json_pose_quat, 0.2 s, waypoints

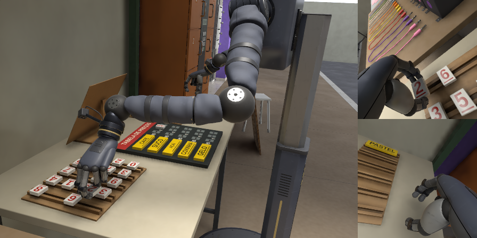R 460 -297 979, 11 21 -97, 99 -9 10, 43, tips 15 18 125, 24 75 126, 6 76 125, -10 40 66, -22 39 59. L 315 656 914, 0 0 -100, 10 -99 0, 34, tips 15 -22 124, 23 -71 125, 7 -71 125, -10 -40 60, -21 -40 54. Base. Camera -164 1169 1344, 40 -86 -32, -89 -44 6
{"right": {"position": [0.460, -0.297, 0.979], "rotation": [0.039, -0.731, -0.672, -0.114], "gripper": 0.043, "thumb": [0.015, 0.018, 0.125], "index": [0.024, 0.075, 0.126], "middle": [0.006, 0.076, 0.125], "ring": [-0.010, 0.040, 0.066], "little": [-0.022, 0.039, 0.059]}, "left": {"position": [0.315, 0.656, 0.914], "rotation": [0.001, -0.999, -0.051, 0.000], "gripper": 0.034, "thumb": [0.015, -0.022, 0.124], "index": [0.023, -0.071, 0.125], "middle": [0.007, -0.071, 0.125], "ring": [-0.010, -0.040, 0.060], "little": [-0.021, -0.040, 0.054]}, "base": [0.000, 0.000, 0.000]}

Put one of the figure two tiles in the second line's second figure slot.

{"right": {"position": [0.459, -0.298, 0.979], "rotation": [0.040, -0.731, -0.672, -0.114], "thumb": [0.016, 0.017, 0.125], "little": [-0.021, 0.039, 0.060]}, "left": {"position": [0.320, 0.610, 0.931], "rotation": [0.001, -1.000, 0.004, 0.000], "gripper": 0.019, "thumb": [0.016, -0.035, 0.122], "index": [0.023, -0.065, 0.124], "middle": [0.006, -0.065, 0.124], "ring": [-0.010, -0.040, 0.058], "little": [-0.021, -0.040, 0.053]}}
